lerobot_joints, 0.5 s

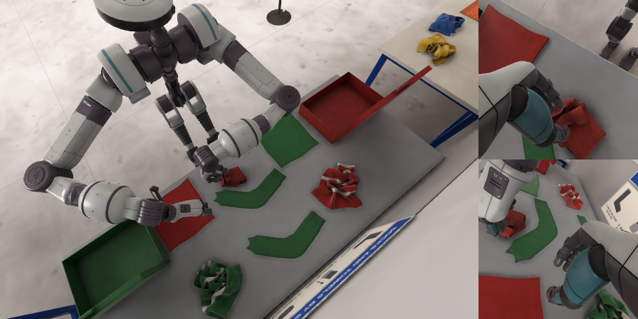R joints 79 69 -65 112 95 -57 -29, 620 -274 985, 0 0 -100, 43 90 0, 40, tips 21 28 153, 30 88 154, 6 88 154. L joints 90 19 -87 111 71 -91 -23, 506 -74 910, 24 52 -82, 33 75 58, 33, tips 22 -31 153, 30 -84 155, 6 -84 155. Torso joints 500. Base. Camera 948 -192 1988, -38 20 -90, 59 80 -7
{"right_j1.pos": 78.8, "right_j2.pos": 69.0, "right_j3.pos": -64.9, "right_j4.pos": 112.0, "right_j5.pos": 95.3, "right_j6.pos": -56.6, "right_j7.pos": -29.1, "right_grip.pos": 34, "right_thumb_x.pos": 21.3, "right_thumb_y.pos": 27.7, "right_thumb_z.pos": 153.0, "right_index_x.pos": 29.9, "right_index_y.pos": 88.2, "right_index_z.pos": 154.3, "right_middle_x.pos": 5.5, "right_middle_y.pos": 88.5, "right_middle_z.pos": 154.2, "left_j1.pos": 89.6, "left_j2.pos": 18.6, "left_j3.pos": -87.3, "left_j4.pos": 111.0, "left_j5.pos": 70.7, "left_j6.pos": -91.4, "left_j7.pos": -22.8, "left_grip.pos": 27, "left_thumb_x.pos": 21.7, "left_thumb_y.pos": -31.5, "left_thumb_z.pos": 153.3, "left_index_x.pos": 29.9, "left_index_y.pos": -84.4, "left_index_z.pos": 154.9, "left_middle_x.pos": 5.9, "left_middle_y.pos": -84.3, "left_middle_z.pos": 154.8, "t1.pos": 500.1, "forward.pos": 0.0, "left.pos": 0.0, "turn_left.pos": 0.0}

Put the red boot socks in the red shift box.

{"right_j1.pos": 78.8, "right_j2.pos": 69.1, "right_j3.pos": -64.9, "right_j4.pos": 112.0, "right_j5.pos": 95.3, "right_j6.pos": -56.6, "right_j7.pos": -29.1, "right_grip.pos": 34, "right_thumb_x.pos": 21.4, "right_thumb_y.pos": 28.0, "right_thumb_z.pos": 153.0, "right_index_x.pos": 29.9, "right_index_y.pos": 88.2, "right_index_z.pos": 154.3, "right_middle_x.pos": 5.6, "right_middle_y.pos": 88.0, "right_middle_z.pos": 154.2, "left_j1.pos": 90.0, "left_j2.pos": 18.1, "left_j3.pos": -86.9, "left_j4.pos": 111.1, "left_j5.pos": 71.3, "left_j6.pos": -92.1, "left_j7.pos": -22.2, "left_grip.pos": 27, "left_thumb_x.pos": 21.6, "left_thumb_y.pos": -31.1, "left_thumb_z.pos": 153.3, "left_index_x.pos": 29.9, "left_index_y.pos": -84.3, "left_index_z.pos": 154.9, "left_middle_x.pos": 5.9, "left_middle_y.pos": -84.1, "left_middle_z.pos": 154.7, "t1.pos": 500.1, "forward.pos": 0.1, "left.pos": 0.1, "turn_left.pos": 0.0}
